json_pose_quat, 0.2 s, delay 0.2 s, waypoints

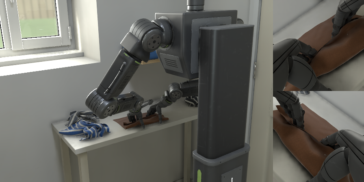R 412 -52 817, -6 27 -96, 98 21 0, 81, tips 12 -10 103, 18 89 104, 3 89 105, -11 90 102, -24 88 85. L 412 36 816, -6 -27 -96, -98 20 0, 81, tips 13 10 103, 17 -88 105, 3 -90 105, -11 -90 103, -23 -86 87. Base. Camera -798 792 1420, 82 -50 -29, -53 -85 -3
{"right": {"position": [0.412, -0.052, 0.817], "rotation": [0.109, -0.622, -0.770, -0.089], "gripper": 0.081, "thumb": [0.012, -0.010, 0.103], "index": [0.018, 0.089, 0.104], "middle": [0.003, 0.089, 0.105], "ring": [-0.011, 0.090, 0.102], "little": [-0.024, 0.088, 0.085]}, "left": {"position": [0.412, 0.036, 0.816], "rotation": [0.109, 0.626, -0.767, 0.086], "gripper": 0.081, "thumb": [0.013, 0.010, 0.103], "index": [0.017, -0.088, 0.105], "middle": [0.003, -0.090, 0.105], "ring": [-0.011, -0.090, 0.103], "little": [-0.023, -0.086, 0.087]}, "base": [0.000, 0.000, 0.000]}

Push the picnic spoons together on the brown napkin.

{"right": {"position": [0.416, -0.052, 0.817], "rotation": [0.112, -0.623, -0.769, -0.085], "gripper": 0.075, "thumb": [0.012, 0.001, 0.106], "index": [0.018, 0.086, 0.105], "middle": [0.003, 0.087, 0.105], "ring": [-0.011, 0.085, 0.103], "little": [-0.024, 0.085, 0.087]}, "left": {"position": [0.416, 0.036, 0.817], "rotation": [0.112, 0.626, -0.767, 0.087], "gripper": 0.076, "thumb": [0.013, 0.004, 0.105], "index": [0.018, -0.083, 0.106], "middle": [0.003, -0.083, 0.105], "ring": [-0.011, -0.084, 0.102], "little": [-0.023, -0.083, 0.089]}}
